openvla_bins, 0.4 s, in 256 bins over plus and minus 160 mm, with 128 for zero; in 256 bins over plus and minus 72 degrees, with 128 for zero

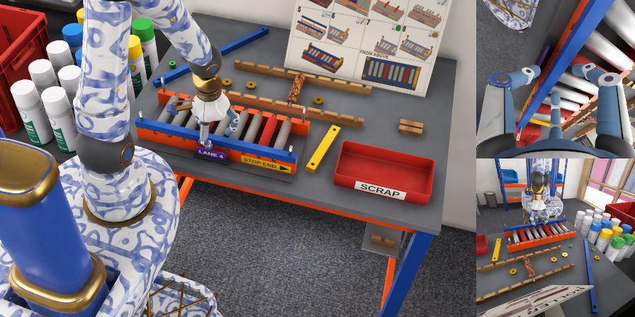R -62 -63 1388, 4 59 81, 32 -77 55, 58, tips 0 -36 147, 33 19 147, -32 18 147. Base. Camera 1077, -1 -66 -75

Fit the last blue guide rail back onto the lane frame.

126 91 137 127 120 120 98 128 128 128 124 127 128 129 128 128 128 128 128
